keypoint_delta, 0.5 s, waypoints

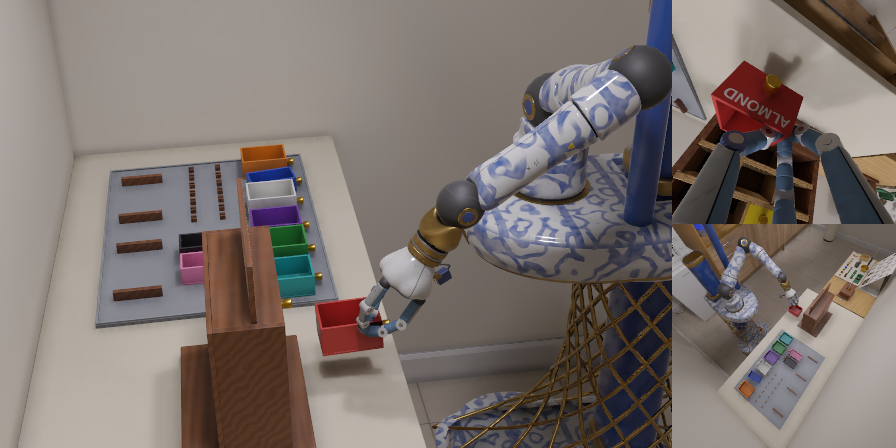R 26 960 1330, -56 82 -7, 14 1 -99, 0, tips 0 -10 146, 5 4 146, -5 4 146. Base. Camera 1871, -1 50 86, 100 3 0

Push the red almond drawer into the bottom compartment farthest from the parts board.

R507492378496500514505499471t500523486i476485479m525484479 B500500500
